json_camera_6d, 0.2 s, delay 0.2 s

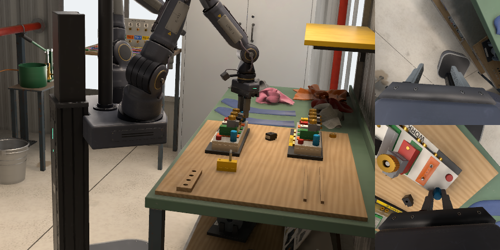R 204 -41 1948, -4 96 27, -50 -26 83, 19. L -98 -270 2406, -5 96 27, 54 25 -80, 70. Base. Camera 562, 4 -96 -27
{"right": {"position": [0.204, -0.041, 1.948], "rotation": [-0.866, 0.103, -0.490, -0.499, -0.258, 0.827], "gripper": 0.019}, "left": {"position": [-0.098, -0.270, 2.406], "rotation": [0.842, -0.109, 0.528, 0.537, 0.253, -0.805], "gripper": 0.070}, "base": [0.000, 0.000, 0.000]}

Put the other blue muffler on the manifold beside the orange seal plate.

{"right": {"position": [0.204, -0.038, 1.948], "rotation": [-0.868, 0.101, -0.486, -0.495, -0.258, 0.830], "gripper": 0.030}, "left": {"position": [-0.097, -0.270, 2.406], "rotation": [0.842, -0.110, 0.528, 0.537, 0.254, -0.805], "gripper": 0.070}, "base": [0.000, 0.000, 0.000]}
